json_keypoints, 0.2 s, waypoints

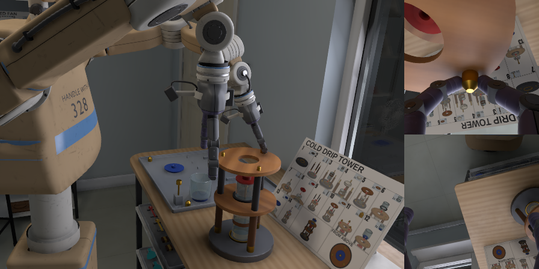R 365 -185 410, 0 0 -100, 0 100 0, 126, tips 0 -74 146, 0 74 147. L 576 162 296, 42 -5 -91, 9 100 -1, 13, tips 0 13 145, 0 -16 146. Base. Camera 274 -857 687, 11 94 -33, 99 -10 5
{"right": {"points": [365.7, -184.7, 530.3, 365.5, -257.7, 410.3, 365.5, -111.6, 410.3], "thumb": [0.0, -74.4, 146.1], "index": [0.0, 73.7, 146.7]}, "left": {"points": [526.1, 167.9, 404.4, 577.9, 178.1, 295.4, 574.9, 145.3, 295.9], "thumb": [0.0, 13.3, 144.6], "index": [0.0, -16.2, 145.6]}, "base": [0.0, 0.0, 0.000]}

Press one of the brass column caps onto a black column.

{"right": {"points": [365.7, -184.4, 530.2, 365.5, -257.4, 410.2, 365.6, -111.3, 410.2], "index": [0.0, 73.6, 146.8]}, "left": {"points": [525.9, 166.6, 404.2, 578.1, 178.8, 295.5, 575.1, 145.1, 295.6], "thumb": [0.0, 15.3, 144.6], "index": [0.0, -18.2, 145.5]}}
